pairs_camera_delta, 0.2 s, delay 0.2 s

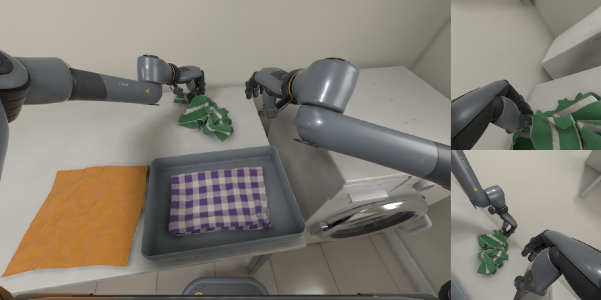R 84 -125 517, -13 34 93, -37 -89 27, 41, tips 17 18 123, 26 76 125, 6 76 125, -15 76 121. L -95 -223 746, 20 39 90, -63 76 -19, 0, tips 15 -39 124, 24 -50 125, 6 -49 125, -13 -47 121. Base. Head 0 52. Camera 1334, 0 -62 -78

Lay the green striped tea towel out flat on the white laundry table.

R: position x=+0 y=+0 z=+0 thumb thumb_x=+0 thumb_y=+0 thumb_z=+0 index index_x=+0 index_y=+0 index_z=+0 middle middle_x=+0 middle_y=+0 middle_z=+0 ring ring_x=+0 ring_y=+0 ring_z=+0 | L: position x=-6 y=-6 z=-30 rotation rx=+3.2 ry=+1.5 rz=-2.5 thumb thumb_x=+6 thumb_y=-29 thumb_z=-14 index index_x=-1 index_y=+17 index_z=-8 middle middle_x=+0 middle_y=+10 middle_z=-5 ring ring_x=-1 ring_y=+0 ring_z=+0 | base forward=+0 left=+0 turn_left=+0.0 | head pan=-0.1 tilt=+0.0
